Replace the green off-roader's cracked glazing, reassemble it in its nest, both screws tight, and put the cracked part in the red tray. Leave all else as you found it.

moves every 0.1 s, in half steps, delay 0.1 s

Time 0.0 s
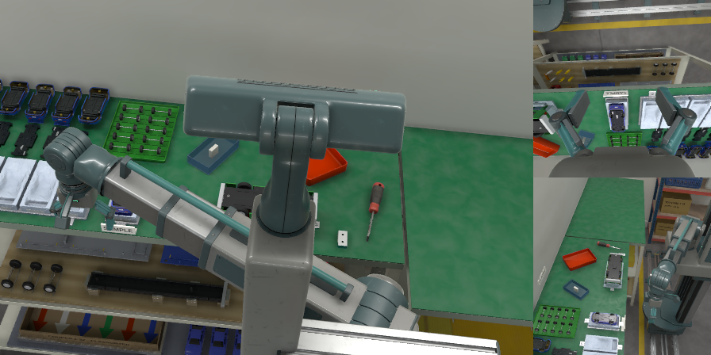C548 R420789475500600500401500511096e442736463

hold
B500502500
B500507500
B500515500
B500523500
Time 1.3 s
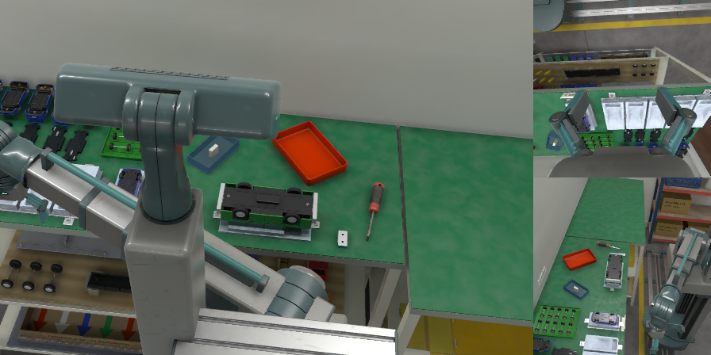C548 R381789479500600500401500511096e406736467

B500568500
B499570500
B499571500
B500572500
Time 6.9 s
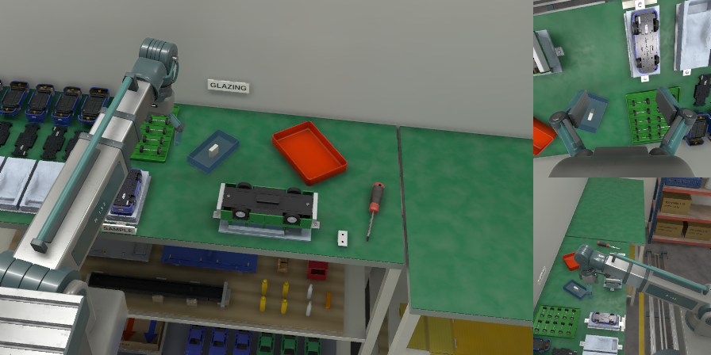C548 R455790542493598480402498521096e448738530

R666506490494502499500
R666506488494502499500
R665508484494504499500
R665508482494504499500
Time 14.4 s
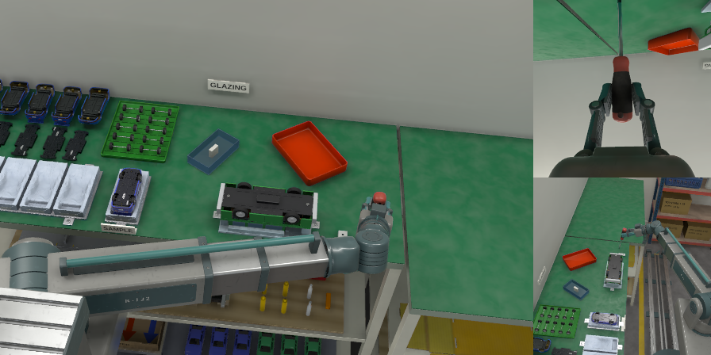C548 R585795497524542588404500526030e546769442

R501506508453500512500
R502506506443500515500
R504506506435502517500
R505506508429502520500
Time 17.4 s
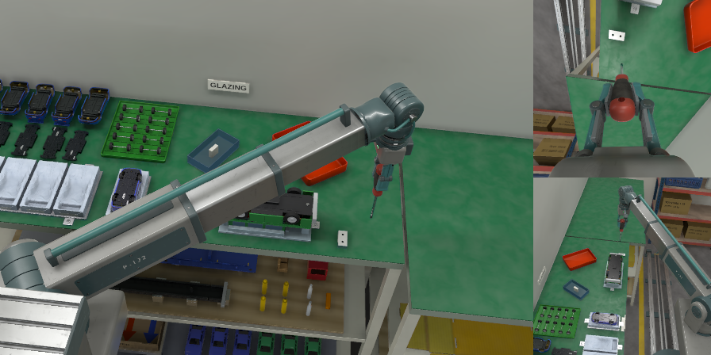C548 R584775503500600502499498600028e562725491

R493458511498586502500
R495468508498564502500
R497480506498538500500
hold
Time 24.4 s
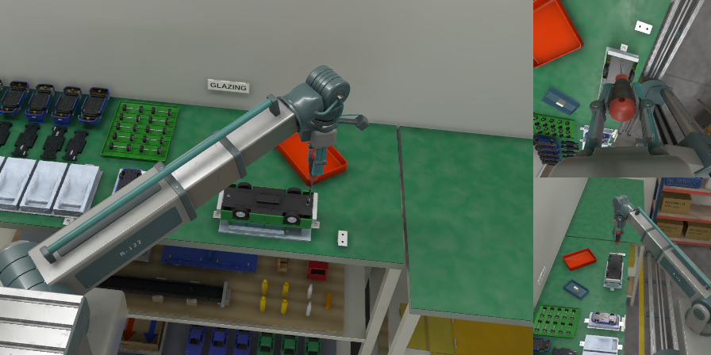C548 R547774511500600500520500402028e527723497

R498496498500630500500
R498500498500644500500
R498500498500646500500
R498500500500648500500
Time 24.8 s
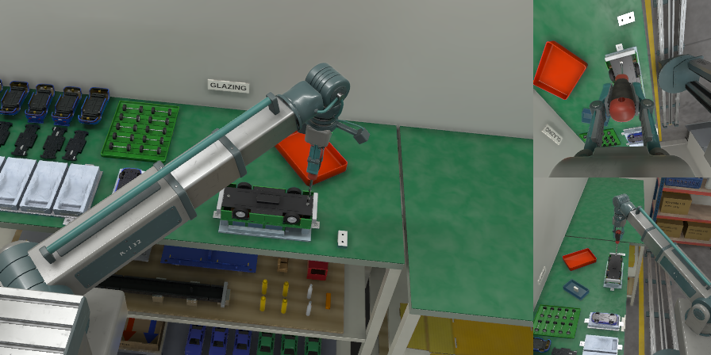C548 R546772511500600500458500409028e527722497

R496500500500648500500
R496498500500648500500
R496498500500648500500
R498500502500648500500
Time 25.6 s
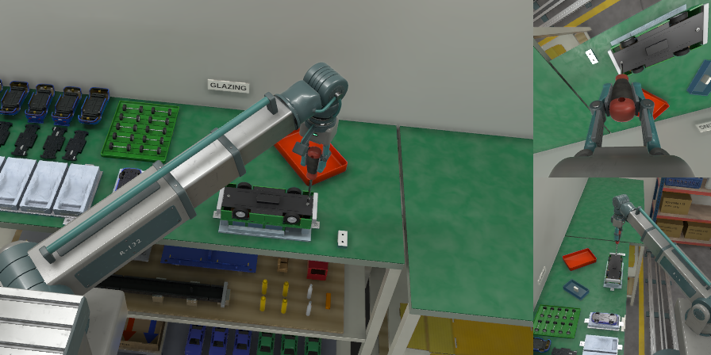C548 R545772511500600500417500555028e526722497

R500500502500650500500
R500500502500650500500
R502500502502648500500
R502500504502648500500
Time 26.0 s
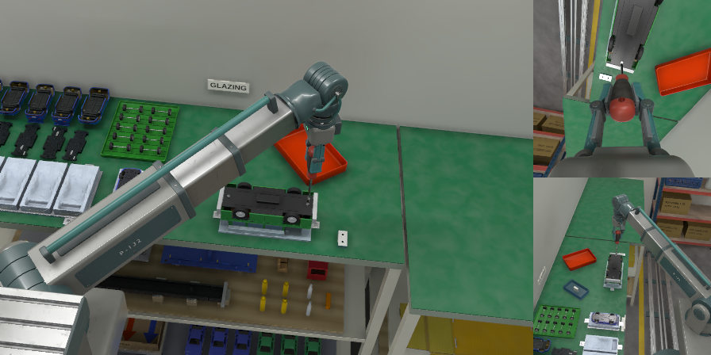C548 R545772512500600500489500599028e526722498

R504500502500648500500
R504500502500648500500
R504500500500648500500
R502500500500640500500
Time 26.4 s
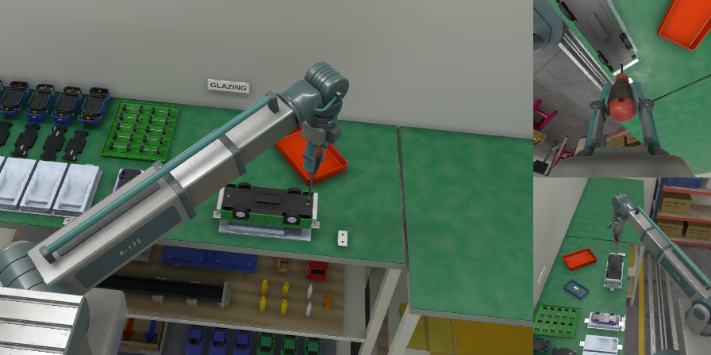C548 R546773512500600500568500573028e526722498

R502508500500600500500
R500516500500548500500
R500516500500472500500
R498508500500410500500
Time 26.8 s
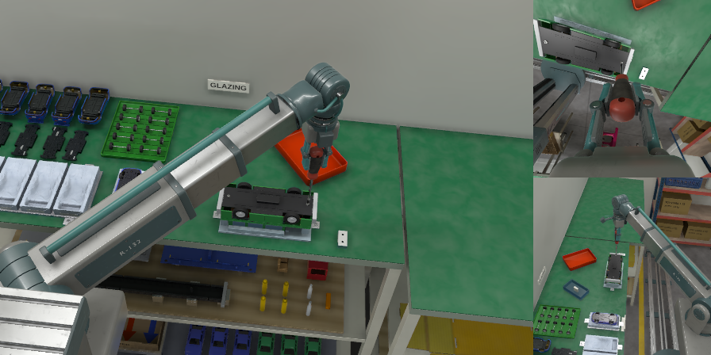C548 R546774512500600500598500519028e527723498

R496502500500370500500
R496504500500354500500
R498504498500350500500
R498504498500348500500
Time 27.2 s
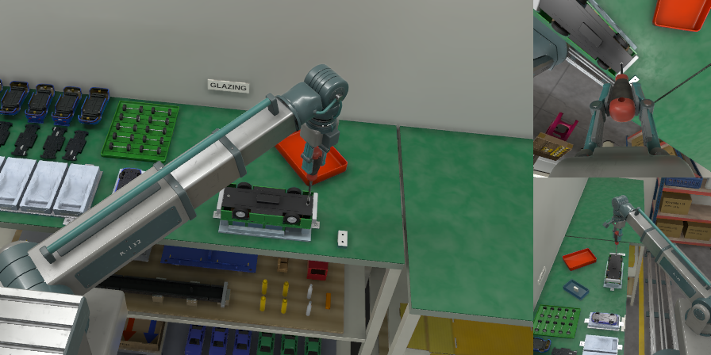C548 R546774512500600500570500572028e526724498

R498504498500348500500
R498502498500348500500
R500502496500348500500
R500504496500348500500
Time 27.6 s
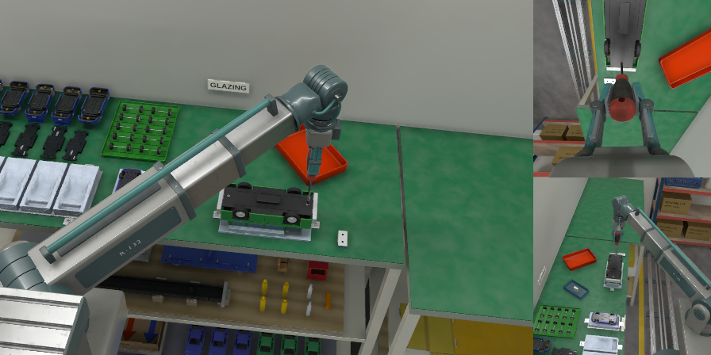C548 R545774512500600500490500599028e526724497

R500504496500348500500
R500504498500348500500
R502504498500348500500
R502504498500348500500
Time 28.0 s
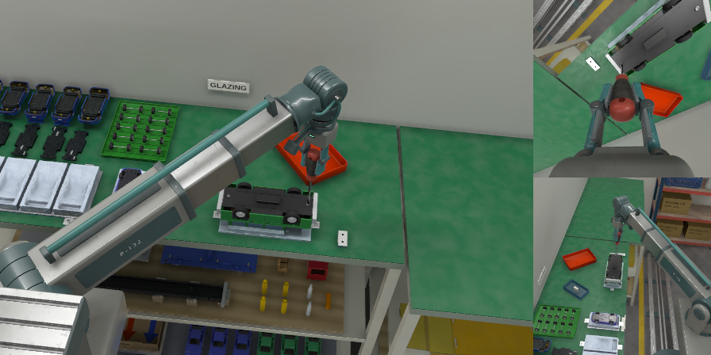C548 R545774511500600500417500556028e526724497

R502504498500348500500
R502504500500346500500
R504504500500346500500
R504504500500348500500
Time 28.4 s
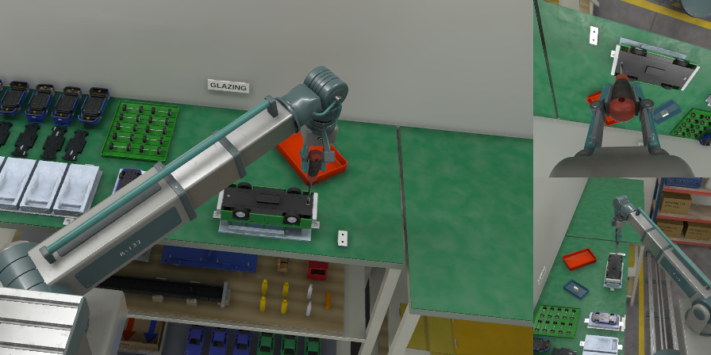C548 R546774511500600500404500472028e526724496

R502504502500348500500
R502504502500348500500
R502504502500348500500
R502504502500356500500
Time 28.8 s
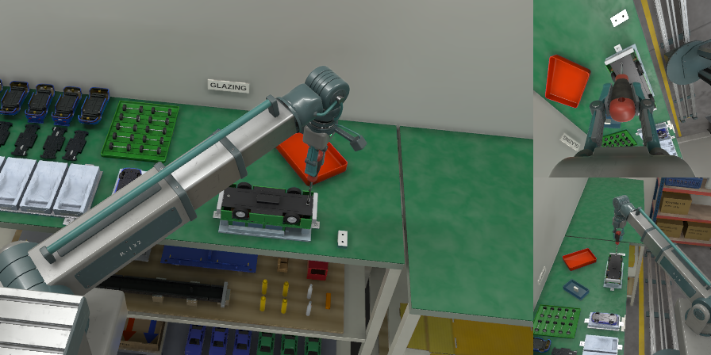C548 R546774511500600500461500408028e527724497

R500504502500396500500
hold
R500504500498478500500
R500504500
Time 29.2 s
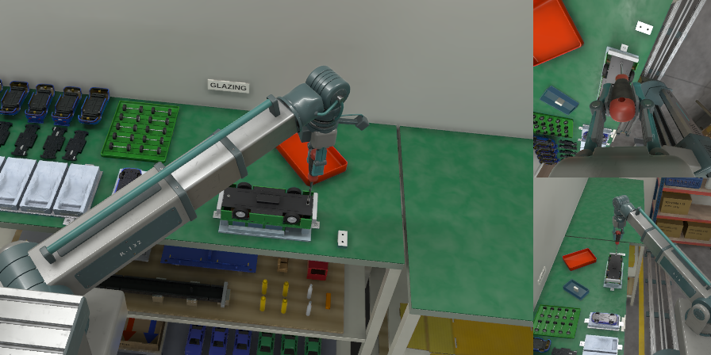C548 R547774511500600500524500403028e527724497

hold
hold
R500494500500506500500
R500486500500522500500
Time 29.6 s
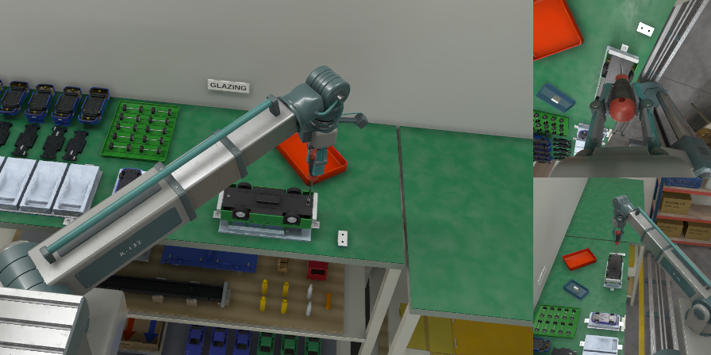C548 R547774511500600500527500404028e527724497

R500484498500562500500
R498490498500602500500
R498496498500630500500
R498500498500642500500
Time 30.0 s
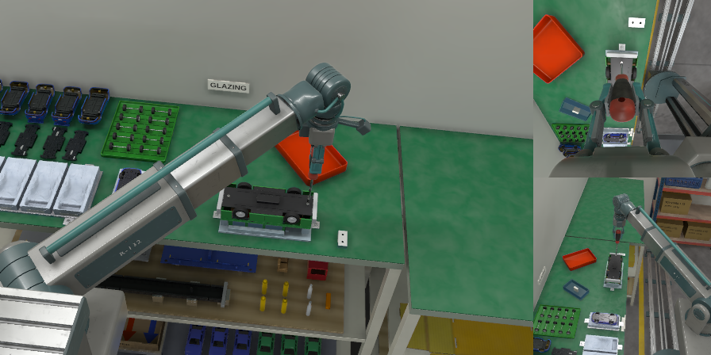C548 R547772511500600500488500401028e527722497

R496500498500648500500
R496500498500648500500
R496500500500648500500
R496498500500648500500
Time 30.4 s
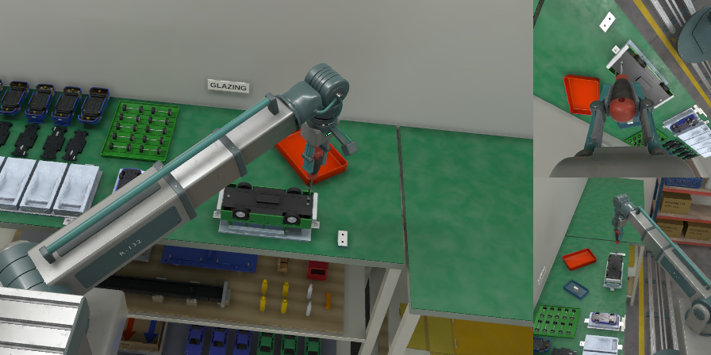C548 R546772511500600500418500443028e526722496

R496498500500648500500
R498500502500648500500
R498500502500648500500
R498500502500650502500
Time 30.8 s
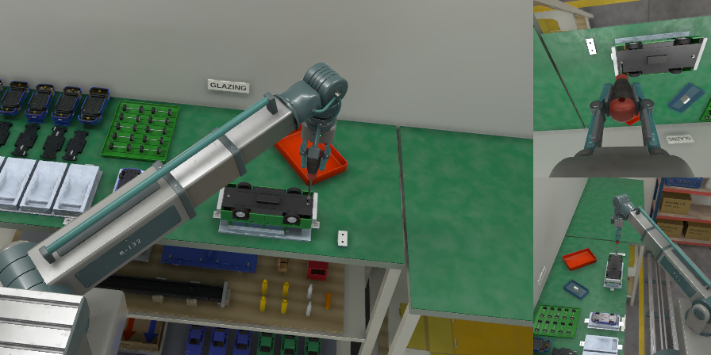C548 R545772511500600500403500526028e526722497

R498500502500650500500
R500500504500650500500
R500500504500648500500
R502500504500648500500
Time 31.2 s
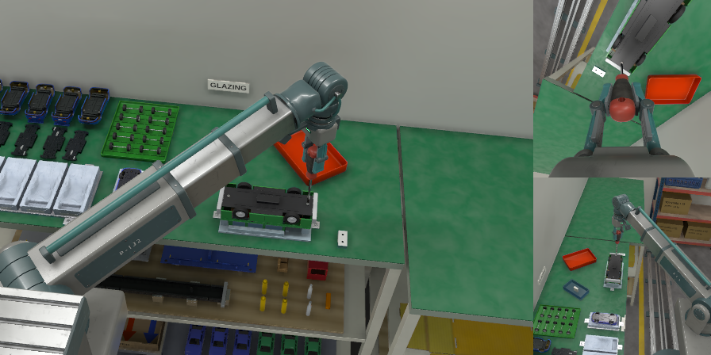C548 R545772511500600500458500591028e526722497

R502500502500648500500
R502500502500648500500
R502500502500648500500
R502500502500648500500
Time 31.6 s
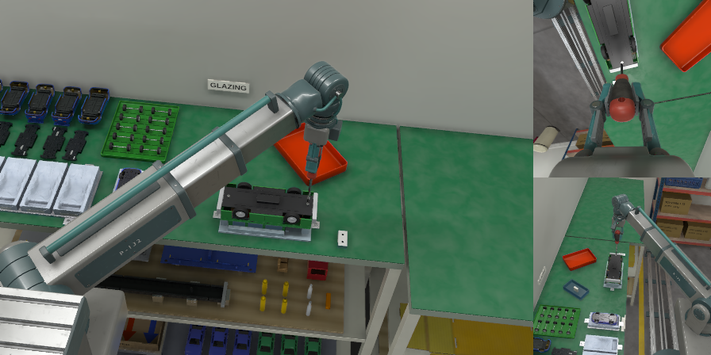C548 R546772512500600500541500591028e526722498

R504498502500648500500
R504500500500642500500
R502508500500602498500
R500516500500548498500
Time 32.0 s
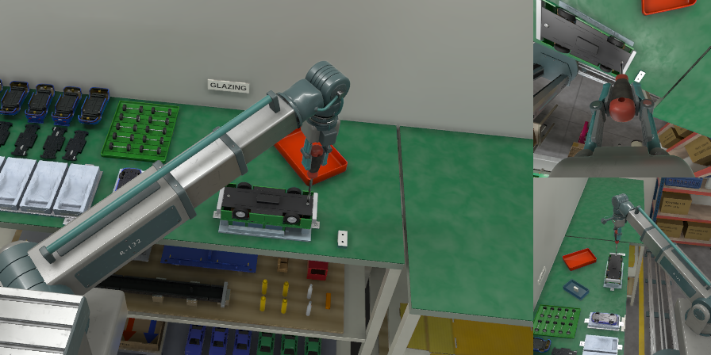C548 R546772512500600500595500530028e527722498

R498516500500470500500
R498510500500410500500
R498504498500370500500
R498504498500356500500
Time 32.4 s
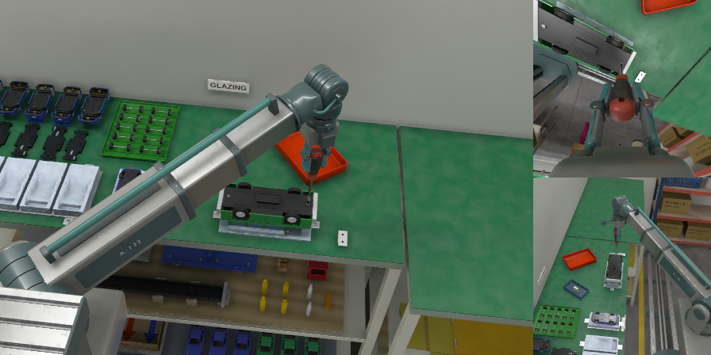C548 R546774512500600500589500546028e526724498

R498504498500350500500
R498504498500348500500
R498502498500348500500
R498502498500348500500
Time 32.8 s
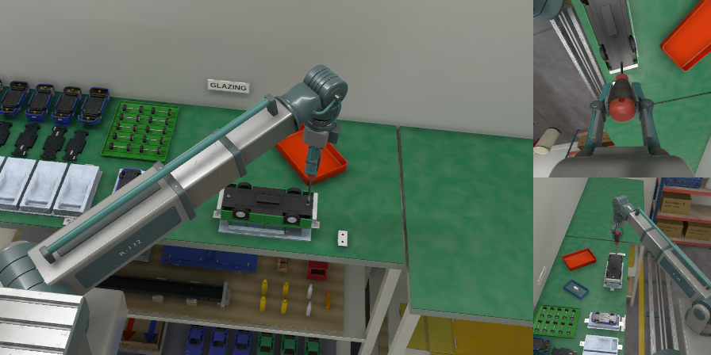C548 R546774512500600500523500597028e526724497

R500504498500348500500
R500504498500348500500
R500504498500348500500
R500504498500348500500
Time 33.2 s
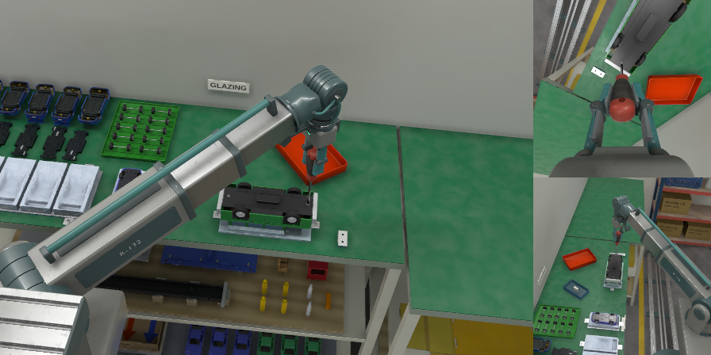C548 R545774511500600500440500580028e526724497

R502504498500348500500
R502504498500346500500
R502504498500346500500
R502504498500348500500
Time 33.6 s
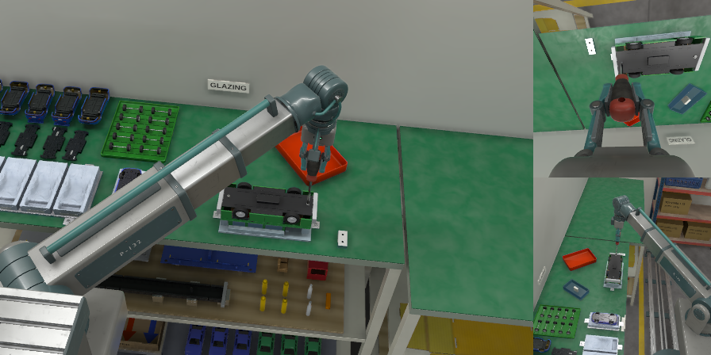C548 R546774511500600500400500504028e526724497

R502504500500348500500
R504504500500348500500
R504504502498348500500
R502504502498348500500
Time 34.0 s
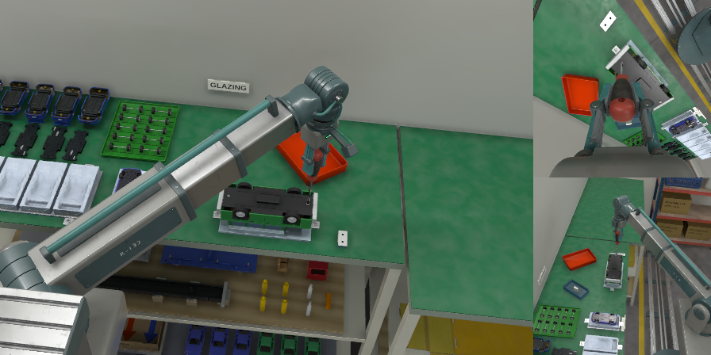C548 R546774511500600500433500426028e526724496

R502504502500348500500
R502504502500356500500
R502504502500396500500
hold
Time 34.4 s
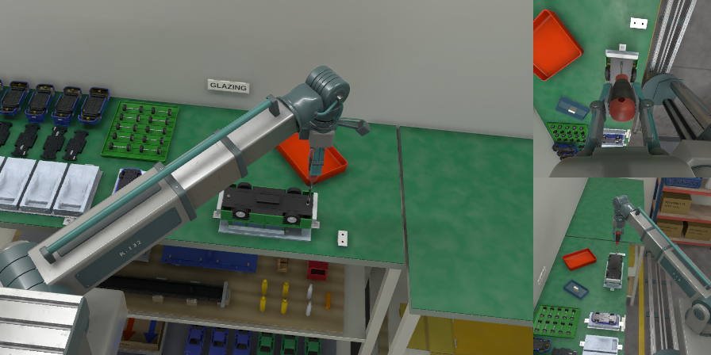C548 R547774511500600500512500401028e527724497

R500504500500478500500
hold
hold
hold
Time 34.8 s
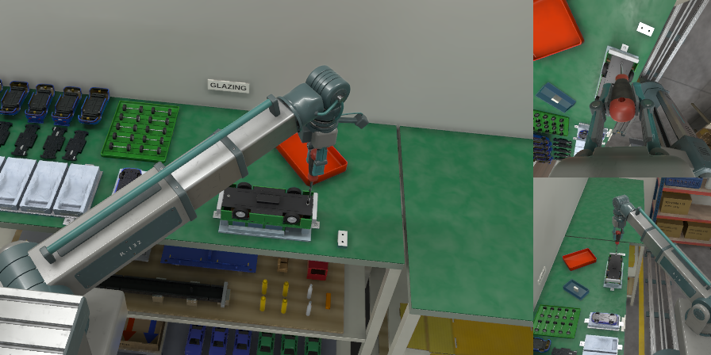C548 R547774511500600501527501404028e527724497

R500494500498508500500
R500486500498522500500
R500484500500562500500
R498490498500602500500
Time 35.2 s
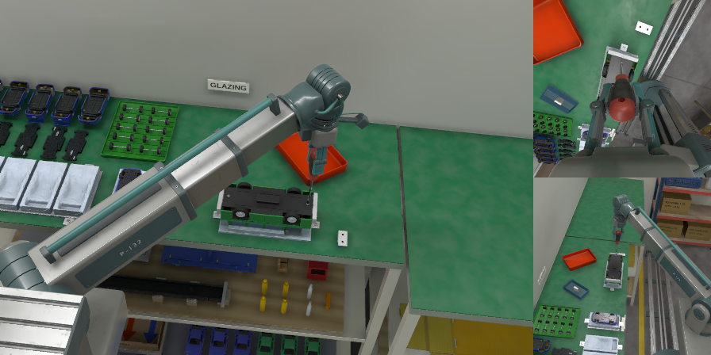C548 R547773511500600500520500402028e527723497

R498496498500632500500
R498500498500642500500
R498500498500646500500
R496500498500648500500
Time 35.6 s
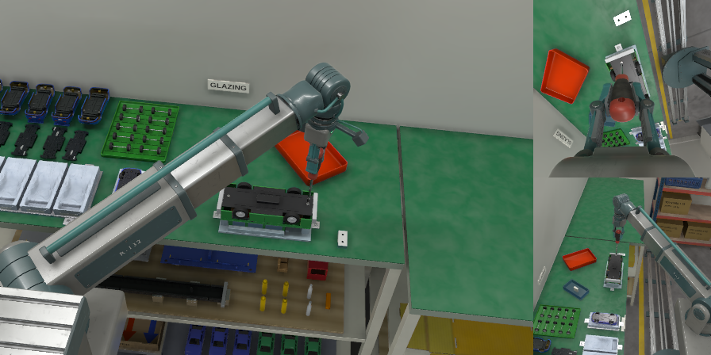C548 R546772511500600500449500414028e527722497

R496500500500648500500
R496498500500648500500
R498498500500648500500
R498500502500648500500
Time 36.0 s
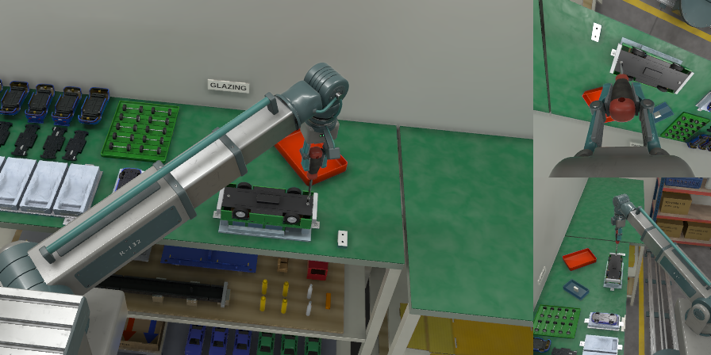C548 R546772511500600500401500483028e526722497

R498500502500648500500
R498500502500650500500
R498500502500650500500
R498500504500648500500
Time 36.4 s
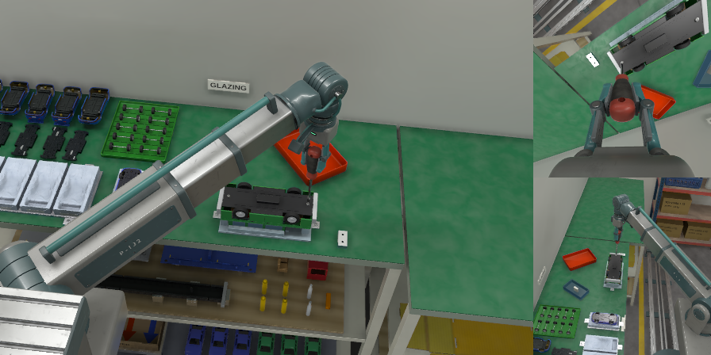C548 R545772511500600500423500564028e526722497

R500500504500648500500
R500500504500648500500
R502500502502648500500
R502500502502648500500
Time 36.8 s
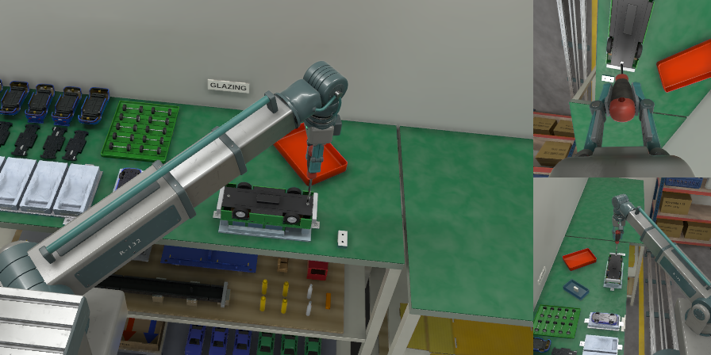C548 R545772512500600500499500600028e526722498

R502500502500650500500
R504500502500650500500
R504498502500648500500
R504500500500640500500
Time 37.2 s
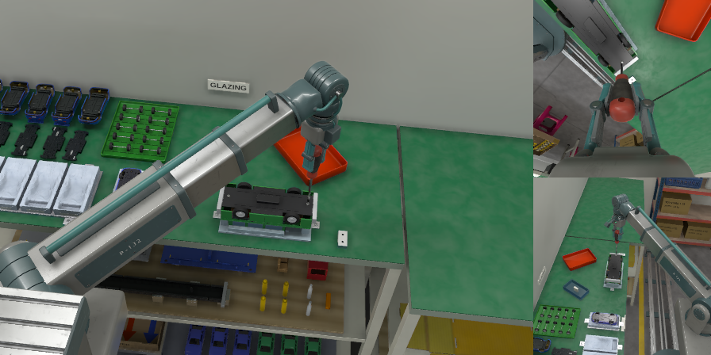C548 R546772512500600500576500565028e526722498

R502508500500600500500
R500516500500546500500
R498516500500472500500
R498510500500410500500
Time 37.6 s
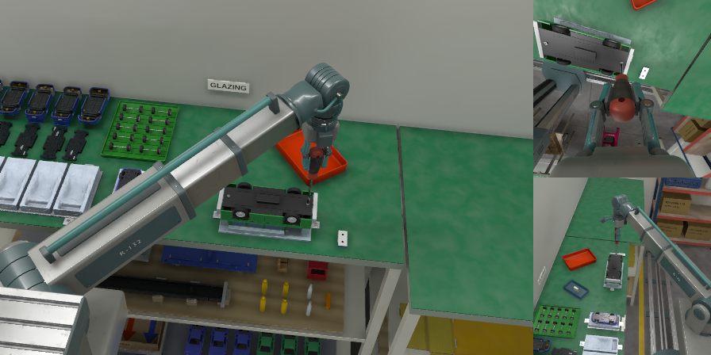C548 R546774512500600500598500520028e527723498

R498504500500372500500
R498504500500356500500
R498504498500350500500
R498504498500348500500
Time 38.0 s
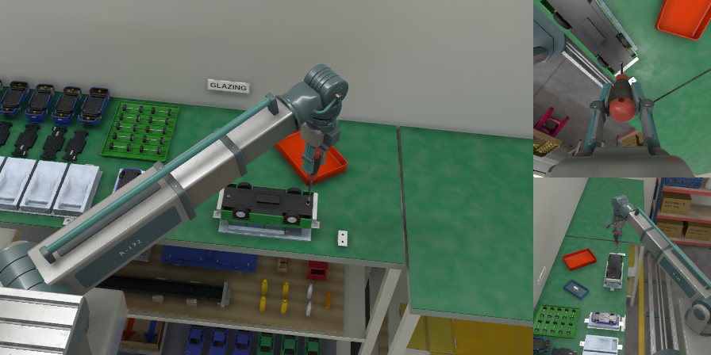C548 R546774512500600500562500578028e526724498

R498502498500348500500
R498504498500348500500
R500504496500348500500
R500504496500346500500
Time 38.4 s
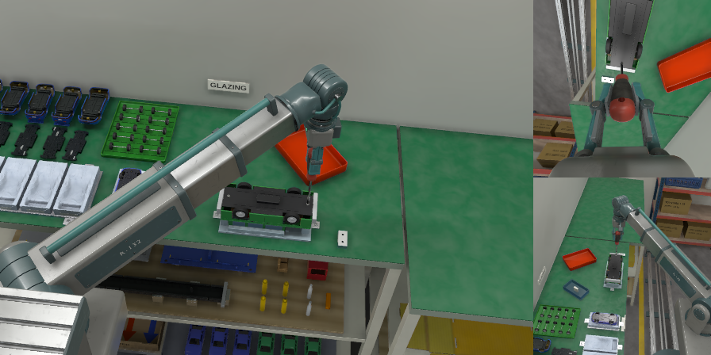C548 R545774511500600500479500598028e526724497

R500504496500346500500
R500504498500348500500
R502504498500348500500
R502504498500348500500
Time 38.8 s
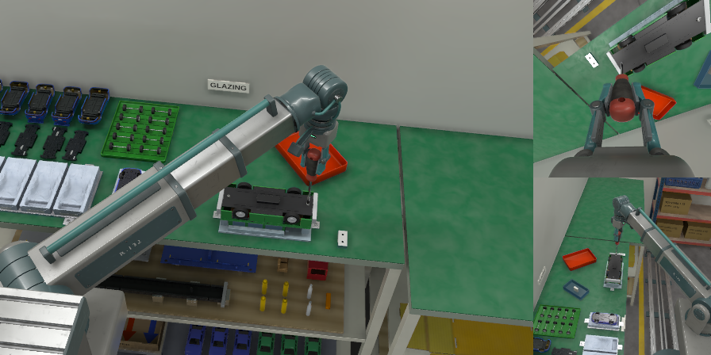C548 R545774511500600500411500546028e526724497

R502504498500348500500
R502504500500348500500
R502504500498348500500
R504504500498348500500
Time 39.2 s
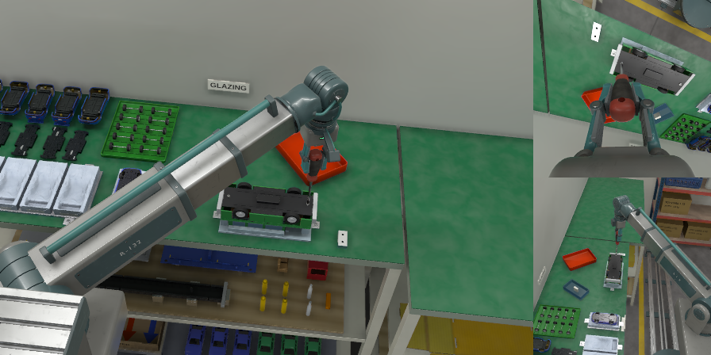C548 R546774511500600500408500461028e526724496

R502504500500348500500
R502504500500348500500
R502504502500346500500
R502504504498354500500
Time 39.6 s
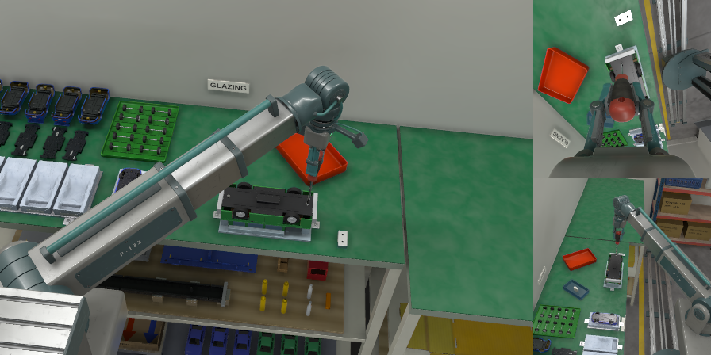C548 R546774511500600501471501404028e526723496

R502504502498396500500
R500504500500444500500
R500504500500478500500
hold
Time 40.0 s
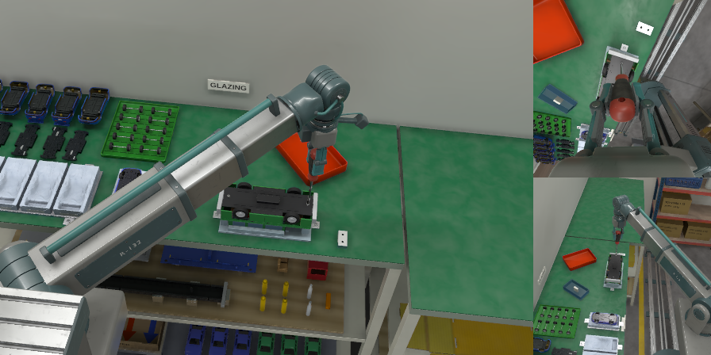C548 R547774511500600501526501403028e527723497

hold
hold
R500504498500538500500
R498504498500578500500
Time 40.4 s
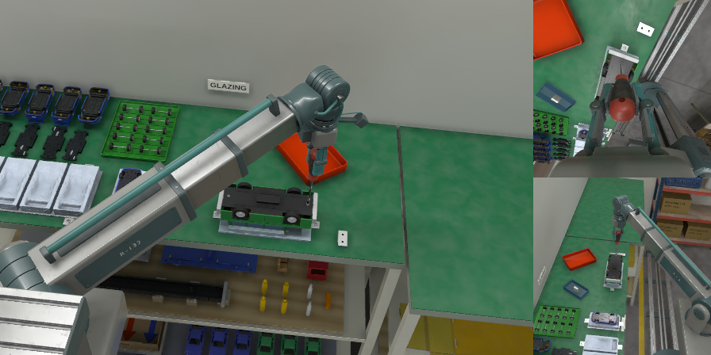C548 R547774511500600500527500404028e527723497

R498504498500608500500
R498502498498612500500
R500494500498588500500
R500486500500566500500
